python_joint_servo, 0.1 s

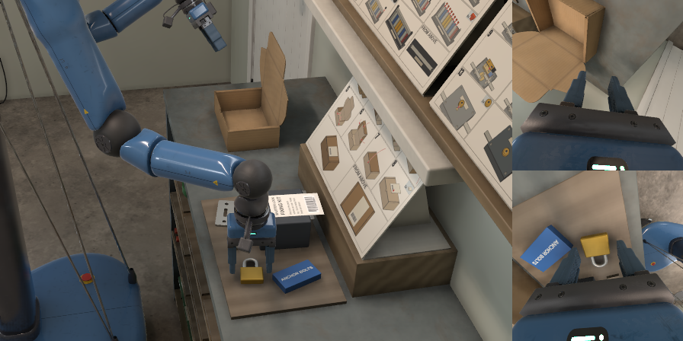R joints 42 21 77 1 -98 -122, 443 -540 42, 1 1 -100, -98 17 -1, 65. L joints 19 2 114 35 -92 -3, 522 232 157, 49 -43 -75, 1 87 -50, 40. Torso joints 769. Base. Camera 160 -1668 1124, 20 79 -59, 97 -22 3
right.servo_j([0.735, 0.368, 1.343, 0.013, -1.704, -2.129])
right.gripper.move(0.065)
left.servo_j([0.330, 0.028, 1.988, 0.608, -1.600, -0.045])
left.gripper.move(0.040)
torso.move(0.769)
base.move(0.000, 0.000, 0.000)

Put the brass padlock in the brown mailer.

right.servo_j([0.731, 0.376, 1.286, -0.002, -1.666, -2.126])
right.gripper.move(0.067)
left.servo_j([0.330, 0.027, 1.989, 0.609, -1.600, -0.045])
